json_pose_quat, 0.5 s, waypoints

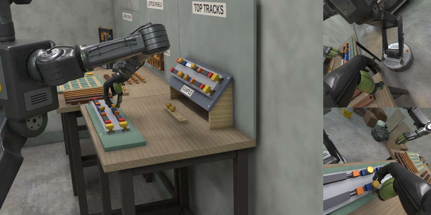R 383 -118 68, 0 0 -100, -14 99 0, 19, tips 14 30 124, 24 63 125, 6 64 125, -10 42 57, -22 41 52. L 403 321 66, 0 0 -100, 66 75 0, 30, tips 15 -24 124, 24 -69 125, 6 -70 125, -10 -40 66, -21 -39 60. Base. Camera -781 -1276 516, 75 59 -28, 60 -80 -6
{"right": {"position": [0.383, -0.118, 0.068], "rotation": [0.002, 0.069, -0.998, -0.001], "gripper": 0.019, "thumb": [0.014, 0.030, 0.124], "index": [0.024, 0.063, 0.125], "middle": [0.006, 0.064, 0.125], "ring": [-0.010, 0.042, 0.057], "little": [-0.022, 0.041, 0.052]}, "left": {"position": [0.403, 0.321, 0.066], "rotation": [0.001, -0.352, -0.936, 0.000], "gripper": 0.030, "thumb": [0.015, -0.024, 0.124], "index": [0.024, -0.069, 0.125], "middle": [0.006, -0.070, 0.125], "ring": [-0.010, -0.040, 0.066], "little": [-0.021, -0.039, 0.060]}, "base": [0.000, 0.000, 0.000]}

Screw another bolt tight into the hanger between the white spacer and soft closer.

{"right": {"position": [0.384, -0.117, 0.067], "rotation": [0.000, 0.446, -0.895, 0.002], "gripper": 0.029, "thumb": [0.015, 0.024, 0.124], "index": [0.024, 0.069, 0.125], "middle": [0.006, 0.069, 0.125], "ring": [-0.010, 0.039, 0.060], "little": [-0.022, 0.041, 0.054]}, "left": {"position": [0.404, 0.321, 0.065]}}
